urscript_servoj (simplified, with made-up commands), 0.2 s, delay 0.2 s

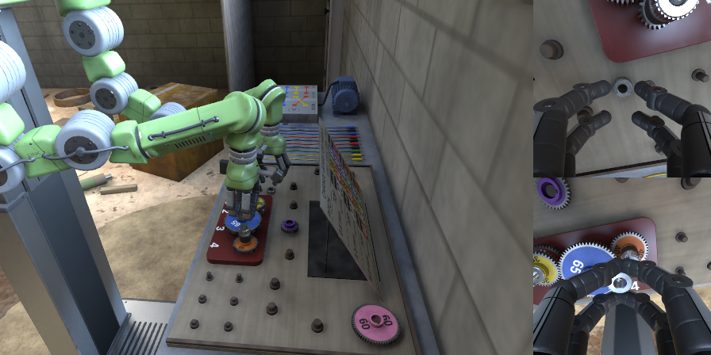R joints -15 -9 96 15 133 132 -114, 501 -81 125, -7 1 -100, -16 -99 0, 0, tips 20 -4 145, 18 5 146, -18 2 145, -18 -4 145. L joints -3 5 43 64 120 148 108, 540 173 69, 0 0 -100, -96 27 0, 23, tips 18 20 147, 18 -19 146, -18 -19 147, -18 19 147. Torso joints 756. Base. Camera 653 -767 656, -11 84 -53, 99 11 -4
right: servoj([-0.2585, -0.1616, 1.6780, 0.2535, 2.3163, 2.3099, -1.9917])
right: rq_move(255)
right: set_thumb([0.020, -0.004, 0.145])
right: set_index([0.018, 0.005, 0.146])
right: set_middle([-0.018, 0.002, 0.145])
right: set_ring([-0.018, -0.004, 0.145])
left: servoj([-0.0544, 0.0796, 0.7582, 1.1251, 2.0974, 2.5762, 1.8802])
left: rq_move(209)
left: set_thumb([0.018, 0.020, 0.147])
left: set_index([0.018, -0.019, 0.146])
left: set_middle([-0.018, -0.019, 0.147])
left: set_ring([-0.018, 0.019, 0.147])
set_torso([0.756])
set_base([0.000, 0.000, 0.0000])

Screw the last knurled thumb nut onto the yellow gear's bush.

right: servoj([-0.3823, -0.1204, 1.6866, 0.1761, 2.3062, 2.2764, -2.5298])
right: set_thumb([0.018, 0.021, 0.129])
right: set_index([0.018, -0.032, 0.118])
right: set_middle([-0.018, -0.034, 0.118])
right: set_ring([-0.018, 0.032, 0.119])
left: servoj([-0.0533, 0.0891, 0.7086, 1.1579, 2.1194, 2.5512, 1.9883])
left: rq_move(208)
left: set_thumb([0.018, 0.019, 0.147])
left: set_index([0.018, -0.019, 0.147])
set_base([0.000, 0.000, -0.0001])
